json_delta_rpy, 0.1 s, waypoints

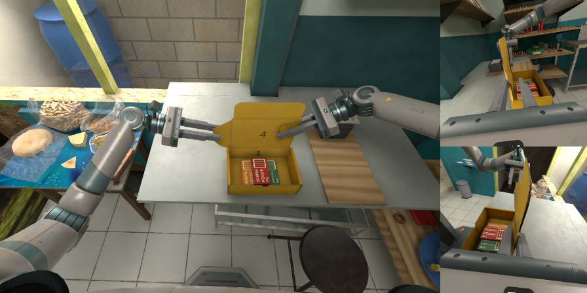R 597 -192 161, -4 84 -54, 100 5 0, 11. L 568 29 188, 5 -96 -26, -100 -5 0, 30. Base. Head 2 53. Camera 130 1 703, 60 2 -80, 3 -100 0

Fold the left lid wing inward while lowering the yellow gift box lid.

{"right": {"position": {"x": -0.1, "y": 0.3, "z": 0.4}, "rotation": {"roll": 0.6, "pitch": 0.0, "yaw": -0.2}, "grip": 0.00}, "left": {"position": {"x": -19.3, "y": -2.8, "z": -0.8}, "rotation": {"roll": 0.3, "pitch": -0.2, "yaw": -0.3}}, "base": {"forward": 0.1, "left": -0.3, "turn_left": 0.0}, "head": {"pan": 0.1, "tilt": -0.1}}
